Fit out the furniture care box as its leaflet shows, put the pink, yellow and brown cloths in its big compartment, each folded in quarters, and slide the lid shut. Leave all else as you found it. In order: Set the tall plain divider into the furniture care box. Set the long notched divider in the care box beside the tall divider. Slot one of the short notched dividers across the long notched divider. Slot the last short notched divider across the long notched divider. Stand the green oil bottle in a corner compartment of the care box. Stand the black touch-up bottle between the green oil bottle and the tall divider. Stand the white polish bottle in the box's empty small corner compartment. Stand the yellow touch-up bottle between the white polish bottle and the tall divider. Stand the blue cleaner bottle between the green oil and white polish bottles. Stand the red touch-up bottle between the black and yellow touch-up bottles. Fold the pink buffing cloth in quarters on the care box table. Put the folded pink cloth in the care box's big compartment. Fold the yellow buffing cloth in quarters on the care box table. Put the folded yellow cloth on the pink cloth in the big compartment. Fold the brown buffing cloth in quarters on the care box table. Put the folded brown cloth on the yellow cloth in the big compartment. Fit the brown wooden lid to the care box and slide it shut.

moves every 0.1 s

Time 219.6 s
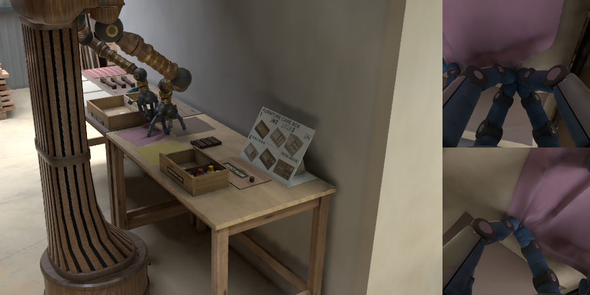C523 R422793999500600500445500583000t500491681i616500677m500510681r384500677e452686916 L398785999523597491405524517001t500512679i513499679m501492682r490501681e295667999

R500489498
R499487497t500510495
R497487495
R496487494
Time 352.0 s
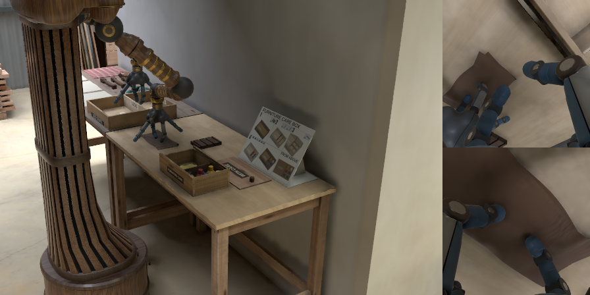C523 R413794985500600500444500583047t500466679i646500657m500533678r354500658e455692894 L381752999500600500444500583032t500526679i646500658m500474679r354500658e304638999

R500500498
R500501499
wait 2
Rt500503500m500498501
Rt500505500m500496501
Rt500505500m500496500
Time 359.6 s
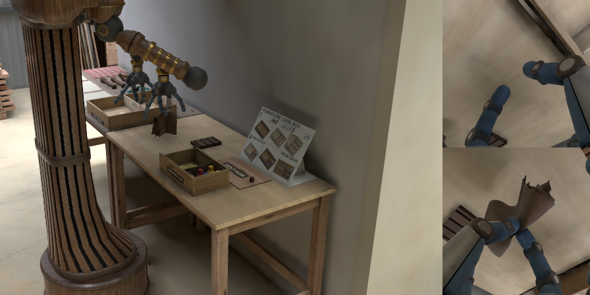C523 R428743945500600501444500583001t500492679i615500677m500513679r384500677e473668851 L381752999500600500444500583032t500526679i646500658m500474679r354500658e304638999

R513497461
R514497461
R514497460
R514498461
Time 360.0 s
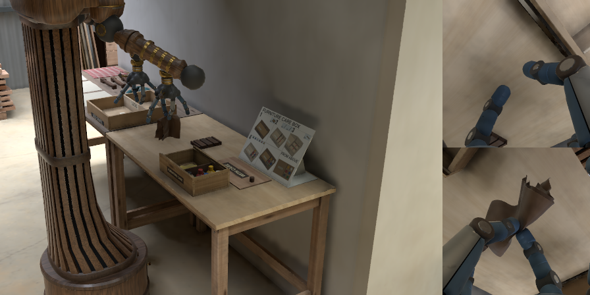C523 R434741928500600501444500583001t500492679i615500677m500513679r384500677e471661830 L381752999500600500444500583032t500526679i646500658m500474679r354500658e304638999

R514498461
R514499462
R515499463
R516501464
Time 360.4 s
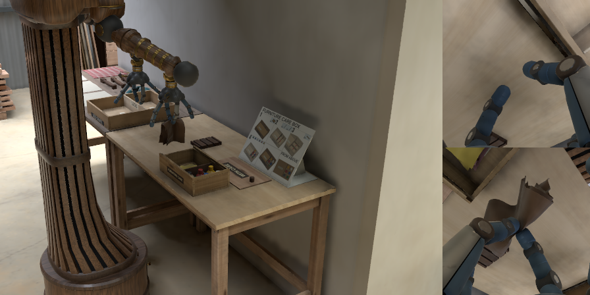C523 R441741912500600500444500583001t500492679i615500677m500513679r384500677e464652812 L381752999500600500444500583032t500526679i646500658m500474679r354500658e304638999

R516502464
R516503464
R516504465
R515504469
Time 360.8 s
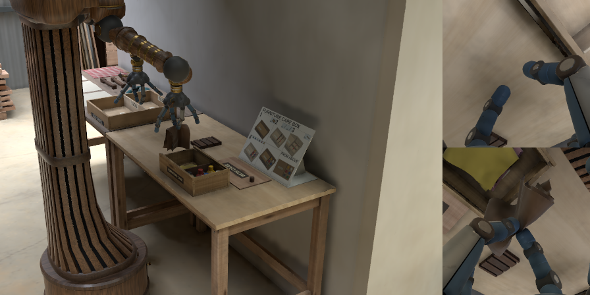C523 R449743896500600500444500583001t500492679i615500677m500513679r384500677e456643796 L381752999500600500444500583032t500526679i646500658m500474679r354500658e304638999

R511504475
R508502484
R505501490 L499500500
hold
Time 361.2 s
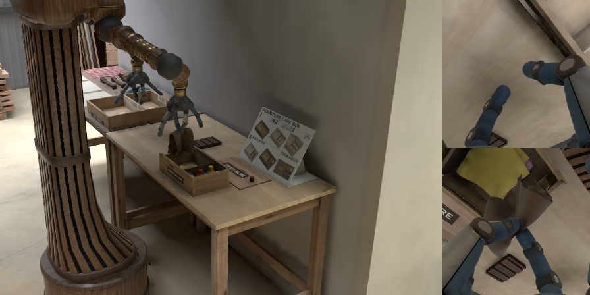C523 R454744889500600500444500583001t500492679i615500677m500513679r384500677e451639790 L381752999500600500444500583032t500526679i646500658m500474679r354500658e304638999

hold
R499499500
hold
hold
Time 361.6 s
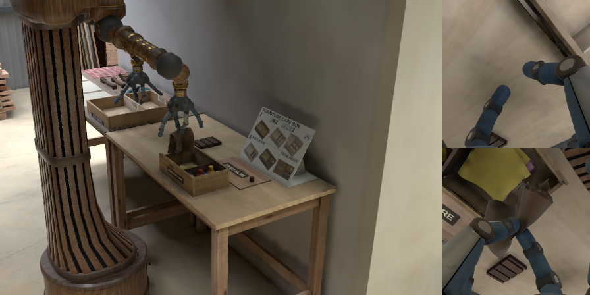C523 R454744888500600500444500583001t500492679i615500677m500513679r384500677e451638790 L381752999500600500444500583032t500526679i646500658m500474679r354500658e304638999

hold
R498500500
R498500501
R498499501
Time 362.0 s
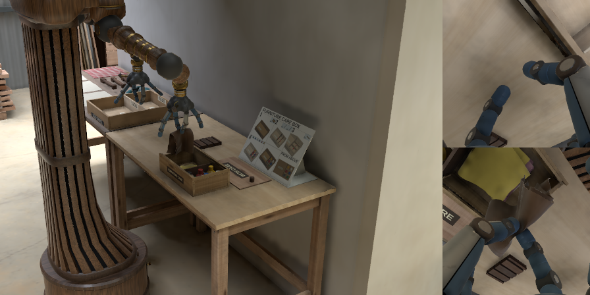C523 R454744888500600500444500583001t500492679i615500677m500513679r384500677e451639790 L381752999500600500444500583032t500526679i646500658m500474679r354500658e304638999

hold
hold
hold
hold
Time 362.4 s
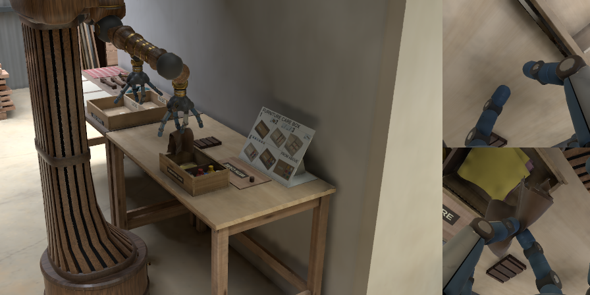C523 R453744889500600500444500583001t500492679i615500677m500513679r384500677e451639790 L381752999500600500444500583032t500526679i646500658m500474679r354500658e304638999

hold
hold
hold
hold
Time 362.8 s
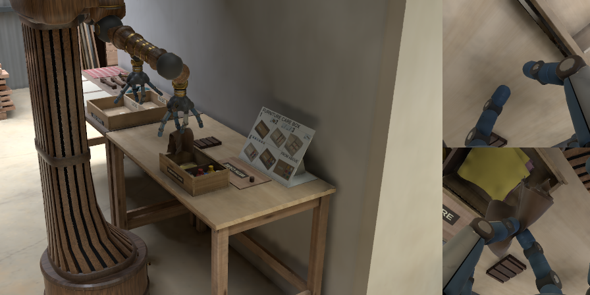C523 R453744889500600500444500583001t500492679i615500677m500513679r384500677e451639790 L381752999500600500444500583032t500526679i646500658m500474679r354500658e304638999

hold
hold
hold
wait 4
R499501499
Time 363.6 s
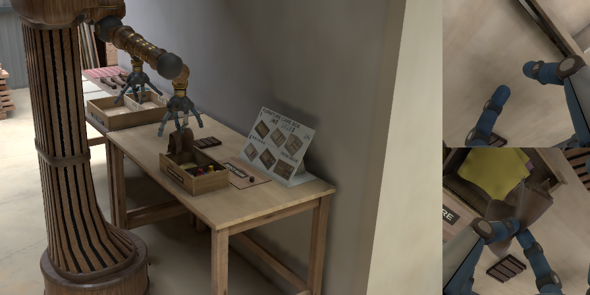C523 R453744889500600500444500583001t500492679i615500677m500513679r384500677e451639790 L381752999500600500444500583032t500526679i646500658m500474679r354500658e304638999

R500503498t500506497i502500499m500492496r499500499
R500506498t500505497i505500498m500493496r496500498
R500509497t500504498i508500497m500494497r493500497
R500512497i509500496m500495497r491500496
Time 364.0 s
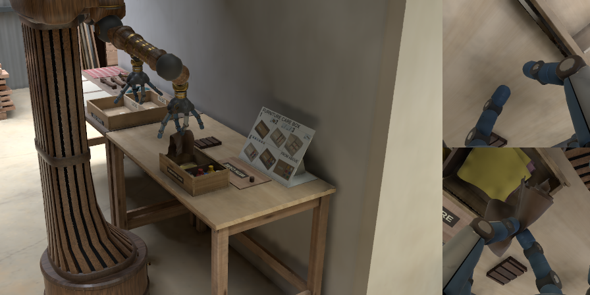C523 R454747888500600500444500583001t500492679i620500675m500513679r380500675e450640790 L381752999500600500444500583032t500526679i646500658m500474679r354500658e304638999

R500514498t500503498i508500495r491500495
R499515500i507500495m500495498r492500495
R497515501i507500496r493500496
R497515502i506500497m500496498r495500497
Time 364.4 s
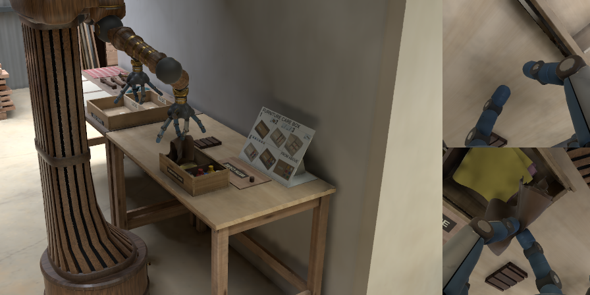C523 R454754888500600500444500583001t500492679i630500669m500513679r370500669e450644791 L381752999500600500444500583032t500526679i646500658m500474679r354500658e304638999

R497515503i504500498r496500497
R498515500t500503499i502500498r497500498
R501514497i502500498
R503513493r498500499
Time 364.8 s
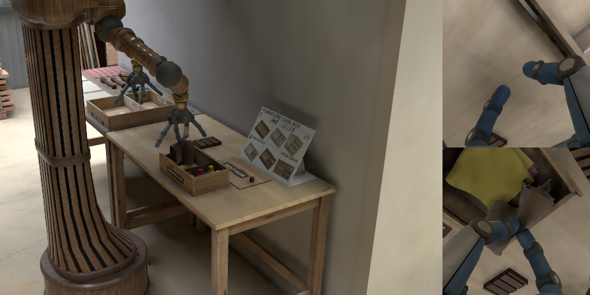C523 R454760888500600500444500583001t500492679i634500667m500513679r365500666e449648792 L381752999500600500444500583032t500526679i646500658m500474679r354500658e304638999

R504511491500501500500
R506509488r499500499
R506507488
R507506487
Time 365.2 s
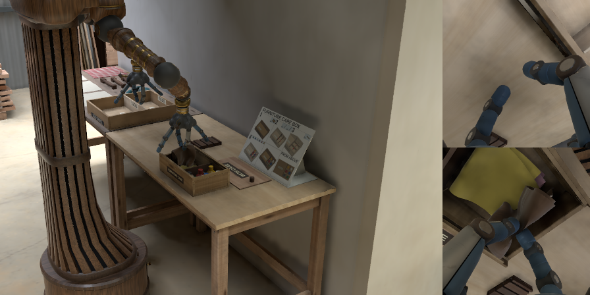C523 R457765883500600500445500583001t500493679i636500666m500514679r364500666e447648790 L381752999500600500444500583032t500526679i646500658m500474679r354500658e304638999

R507505487
R507505487
R507506487i501500500
R507507487
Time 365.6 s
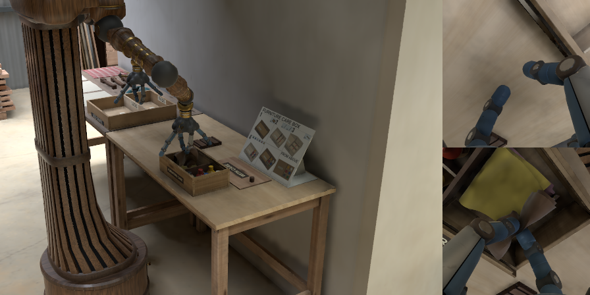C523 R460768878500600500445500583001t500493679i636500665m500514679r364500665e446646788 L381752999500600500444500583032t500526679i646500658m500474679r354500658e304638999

R507507487
R507507487i503500498
R507507488
R506509489
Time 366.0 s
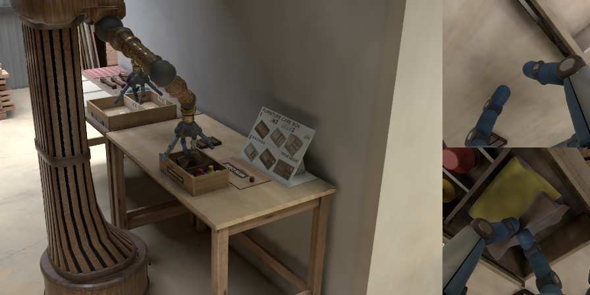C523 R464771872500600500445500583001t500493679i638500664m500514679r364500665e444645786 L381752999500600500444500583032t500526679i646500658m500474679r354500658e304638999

R504510492i502500498
R502510494
R502509495
R501506496
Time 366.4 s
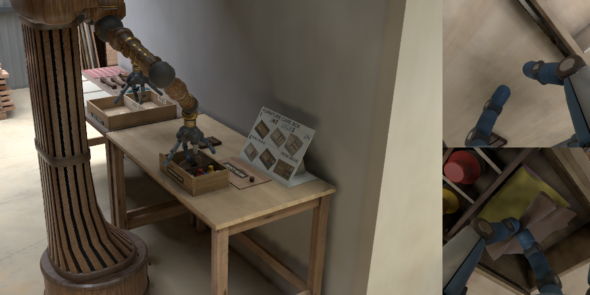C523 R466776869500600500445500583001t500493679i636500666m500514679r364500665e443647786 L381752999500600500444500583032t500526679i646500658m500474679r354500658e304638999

R500503498
R499501499
R499500500
hold
hold
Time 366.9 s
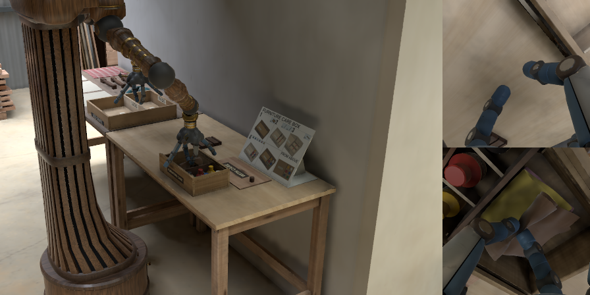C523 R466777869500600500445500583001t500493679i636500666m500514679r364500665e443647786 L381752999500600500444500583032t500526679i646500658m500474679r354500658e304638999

R500503499
R501507497r499500500
R501509496i505500496r499500499
R501509497
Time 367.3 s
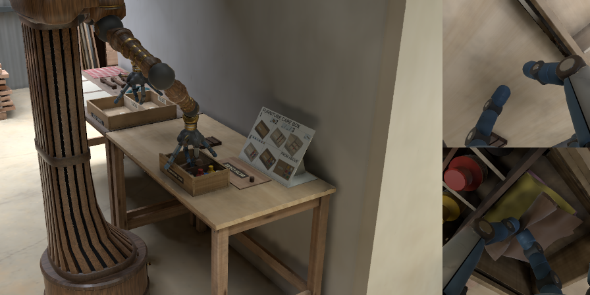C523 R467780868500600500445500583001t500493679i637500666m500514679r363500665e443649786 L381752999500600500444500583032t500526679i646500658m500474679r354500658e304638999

R500505498r499500499
hold
Rt500502499m500497499
hold
Ri503500497
R499499500t500499499i504500497m500498498r498500498
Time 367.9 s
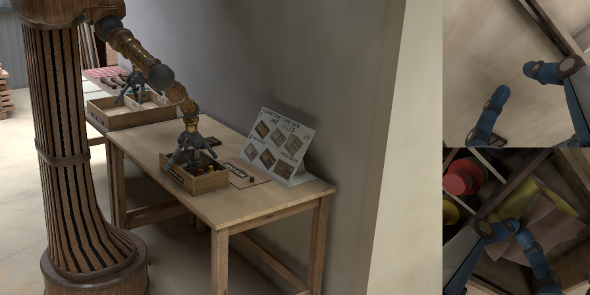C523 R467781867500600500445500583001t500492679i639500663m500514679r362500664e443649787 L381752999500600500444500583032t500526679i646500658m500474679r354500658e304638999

R499498500t500494499i505500496m500501499r495500496
R499496500t500491500i508500493m500504500r493500494
R499496500i505500496r494500495
R499496500i502500498
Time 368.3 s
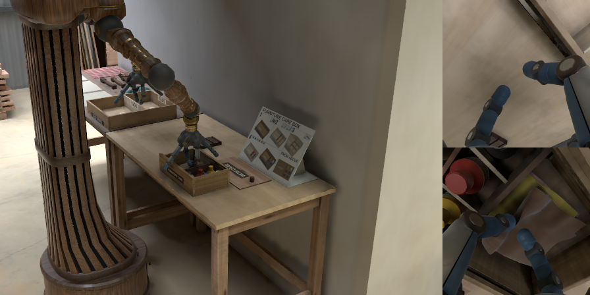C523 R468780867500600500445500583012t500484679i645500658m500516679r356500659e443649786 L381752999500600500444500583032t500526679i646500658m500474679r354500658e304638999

R499496499
R500496499i502500498
R500495499
R499490499
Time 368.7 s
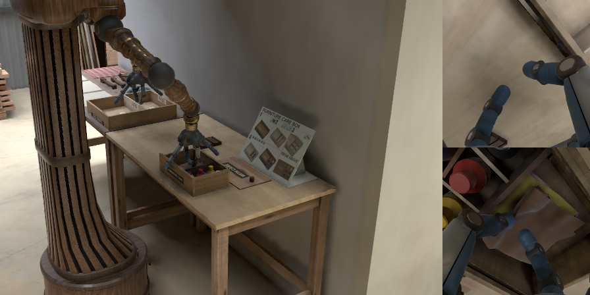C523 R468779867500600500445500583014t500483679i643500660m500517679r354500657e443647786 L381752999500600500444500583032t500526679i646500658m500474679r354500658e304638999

R500485498
R501483498
R500481499t500498500m500502500
R496475505t500492500m500508500
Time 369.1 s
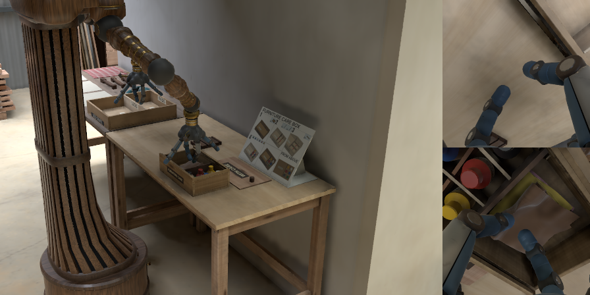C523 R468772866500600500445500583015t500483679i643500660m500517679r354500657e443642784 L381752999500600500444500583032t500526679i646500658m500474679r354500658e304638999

R493469511t500491500m500509500
R493466514
R493468513
R495480509
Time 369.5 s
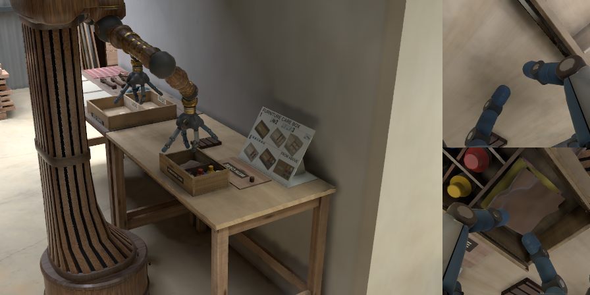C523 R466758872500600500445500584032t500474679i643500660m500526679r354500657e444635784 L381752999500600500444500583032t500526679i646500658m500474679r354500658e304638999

hold
hold
hold
Lt500501500m500499500
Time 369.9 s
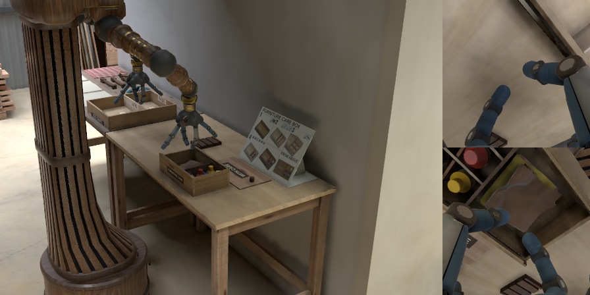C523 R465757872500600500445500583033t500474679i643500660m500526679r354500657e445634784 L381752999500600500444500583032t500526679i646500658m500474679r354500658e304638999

Lt500512504i495500504m500488504r505500504
Lt500532508i484500512m500466508r514500511
Lt500555506i478500516m500442506r522500515
Lt500561497i472500515m500431496r525500513
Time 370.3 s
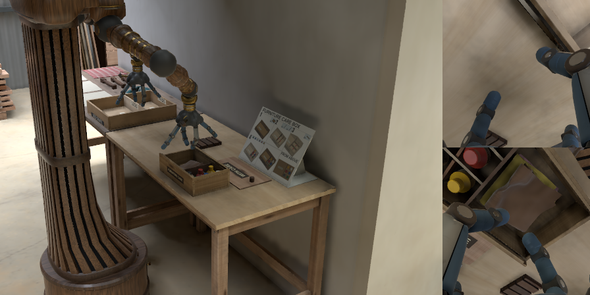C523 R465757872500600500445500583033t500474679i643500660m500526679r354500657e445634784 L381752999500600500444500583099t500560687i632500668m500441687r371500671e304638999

Lt500548492i478500510m500454493r517500507
Lt500525494m500474493
Lt500511497m500489496r503500500
hold
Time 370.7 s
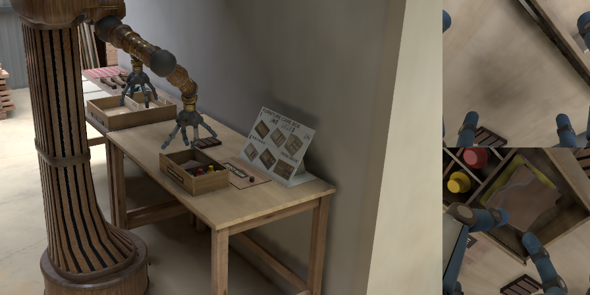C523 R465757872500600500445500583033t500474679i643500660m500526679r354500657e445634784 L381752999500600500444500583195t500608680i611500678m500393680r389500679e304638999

Lt500503499r501500500
Lt500501499
Lm500499500 B500496500
B500489500
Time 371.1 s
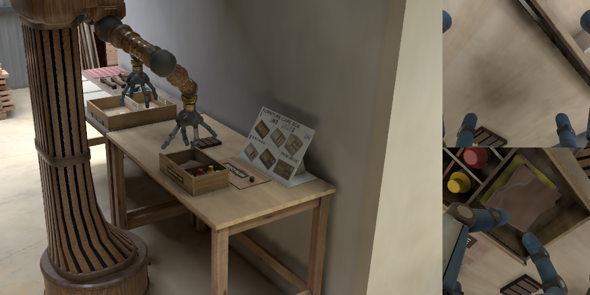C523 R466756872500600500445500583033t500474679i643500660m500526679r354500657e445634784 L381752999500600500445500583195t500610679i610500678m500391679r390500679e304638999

B500481500
B500473500
B500465500
B500459500
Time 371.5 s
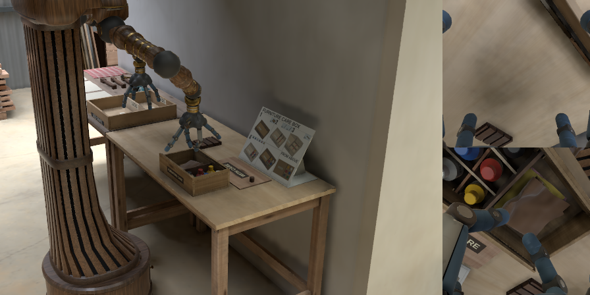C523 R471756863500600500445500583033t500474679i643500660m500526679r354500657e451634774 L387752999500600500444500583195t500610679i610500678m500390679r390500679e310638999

B500453499
B500449499
B500445500
B500442500
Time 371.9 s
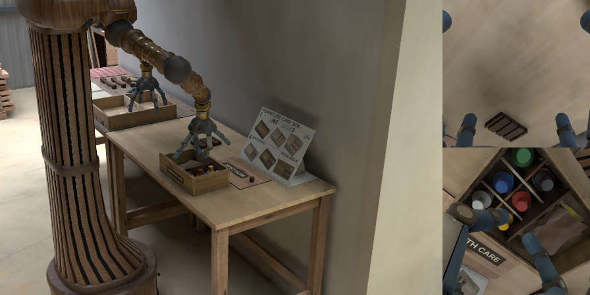C523 R484757844500600500445500584033t500474679i643500660m500526679r354500657e463634756 L399752998500600500445500583195t500610679i610500678m500390679r390500679e322638999

B500439500
B500438500
B500438500
B500439499
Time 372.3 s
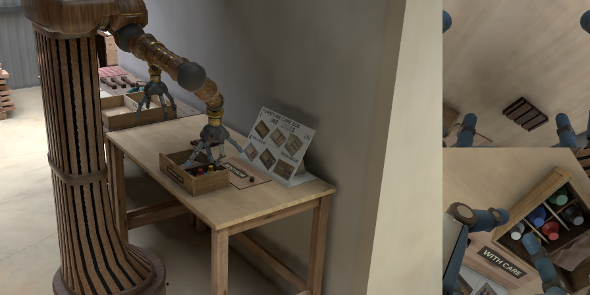C523 R499757822500600500445500584033t500474679i643500660m500526679r354500657e478634733 L414752975500600500445500583195t500610679i610500678m500390679r390500679e337638999

B500441499
B500445500
B500449500
B500454500
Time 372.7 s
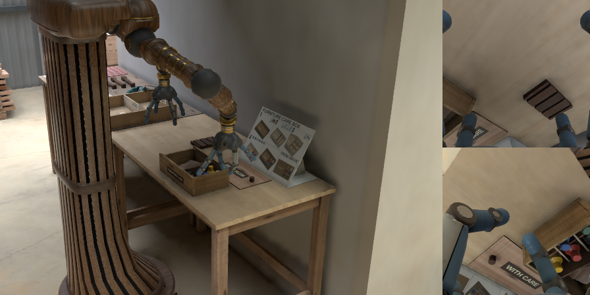C523 R512757801500600500445500584033t500474679i643500660m500526679r354500657e491634713 L428751954500600500445500583195t500610679i610500678m500390679r390500679e351638999

B500459500
B500465500
B500472499
B500480499
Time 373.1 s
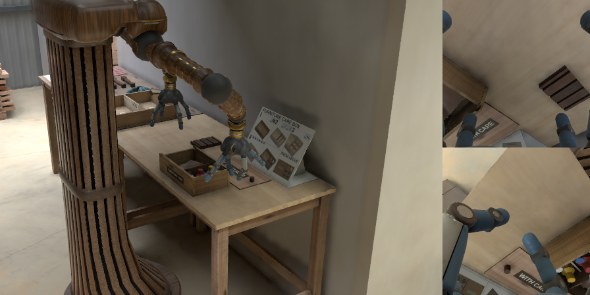C523 R521757787500600500445500584033t500474679i643500660m500526679r354500657e500634699 L437751941500600500445500583195t500610679i610500678m500390679r390500679e359638997

B500488500
hold
hold
hold
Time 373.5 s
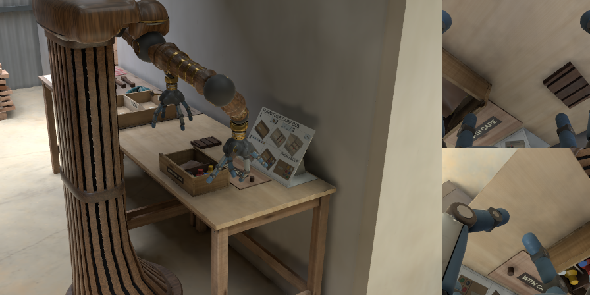C523 R522757785500600500445500584033t500474679i643500660m500526679r354500657e501635697 L438752939500600500445500583195t500610679i610500678m500390679r390500679e361638995

hold
hold
Lt500499500i498500500m500501500r501500500
L502499496t500493500i493500500m500507500r506500500
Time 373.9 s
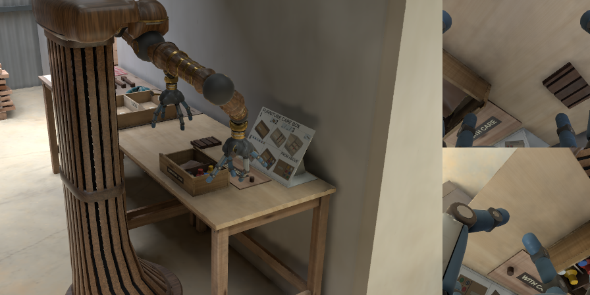C523 R522757785500600500445500584033t500474679i643500660m500526679r354500657e501634697 L438752939500600500445500583195t500610679i610500678m500390679r391500679e361638995

L505500492t500488500i488500500m500512500r512500500
L510501486500499500500t500489500i487500500m500512500r512500500
L515501480t500492500i488500500m500511500r511500500
L521501473500499500500t500494500i488500500m500511500r511500500
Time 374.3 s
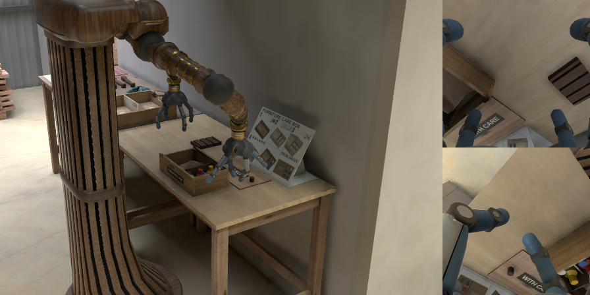C523 R522757785500600500445500584033t500474679i643500660m500526679r354500657e501634697 L443752933500600500444500583171t500596679i594500679m500405679r405500679e368642994

L525500468t500495500i487500500m500511500r511500500
L527501465500499500500t500494500i487500500m500511500r511500500
L526501466t500493500i487500500m500512500r511500500
L522500471500499499500t500492500i487500500m500512500r512500500
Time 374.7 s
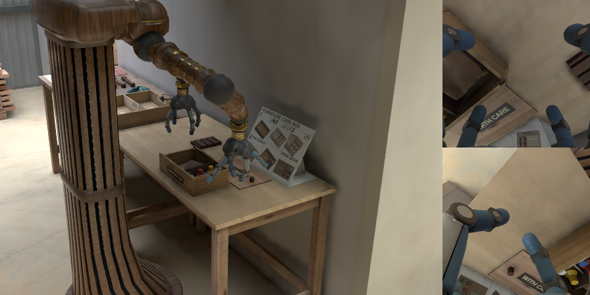C523 R522757785500600500445500584033t500474679i643500660m500526679r354500657e501634697 L455752919499600500443499582149t500588679i578500679m500419679r419500679e386651990

L517500477500499499500t500491500i488500500m500512500r512500500e528510490
L511500484t500491500i488500500m500512500r512500500e521505493
L507500490t500491500i488500500m500512500r512500500
Lt500491500i488500500m500512500r512500500
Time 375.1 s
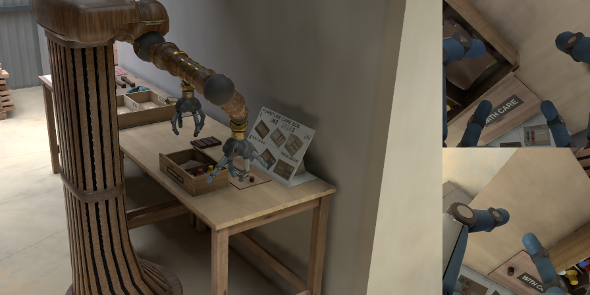C523 R522757785500600500445500584033t500474679i643500660m500526679r354500657e501634697 L461753911499600500442499582123t500576679i563500679m500434679r434500679e395654986

Lt500490500i488500500m500512500r512500500
Lt500489500i488500500m500512500r512500500
Lt500488500i488500500m500512500r512500500
Lt500488500i488500500m500512500r513500500
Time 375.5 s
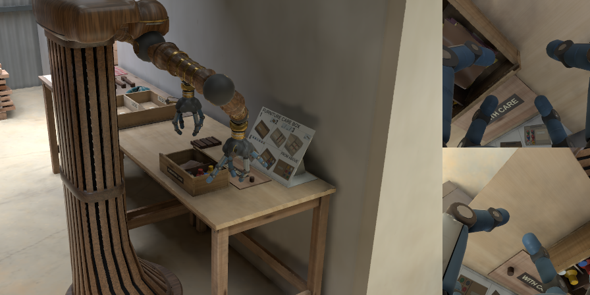C523 R522757785500600500445500584033t500474679i643500660m500526679r354500657e501634697 L462753911500600500442500582094t500562679i549500679m500449679r448500679e395654986

Lt500488500i488500500m500513500r513500500
Lt500488500i488500500m500513500r513500500
L498500502t500488500i490500500m500513500r513500500
Lt500488500i495500500m500506500r506500500
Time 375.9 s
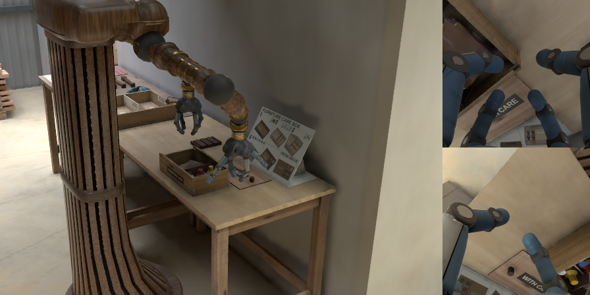C523 R522757785500600500445500584033t500474679i643500660m500526679r354500657e501634697 L462753911500600500442500582063t500547679i534500679m500464679r464500679e395654987

R498499501 Lt500488500i496500500m500505500r505500500
Lt500491500i499500500m500502499r502500499
Lt500495498i489500496m500512496r512500496
L499499500500499500500t500497500i499500500m500501500r501500500
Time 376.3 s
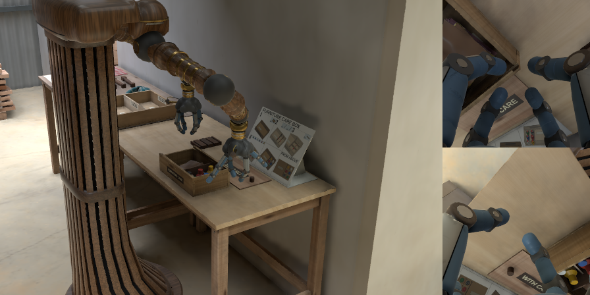C523 R522757785500600500445500584033t500474679i643500660m500526679r354500657e501635697 L461753912500600500442500582044t500534679i529500678m500471678r470500678e395654987

L501499499500497500500t500497499i496500499m500503499r503500499
L504500497500496500500t500490496i490500495m500510495r510500495
L508501493500493500500t500501501i502500501m500498501r498500501
L512501490500490500500t500501502i507500502m500494502r494500502
